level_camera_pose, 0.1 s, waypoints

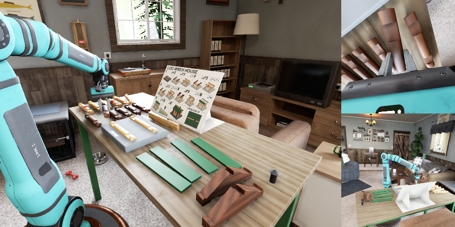R -361 337 933, -1 100 0, -92 -1 -40, 28. Camera 405, -1 37 93, 100 2 0
R410584483499600500408499460028

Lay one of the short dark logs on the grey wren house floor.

R419580476500600500400500492025
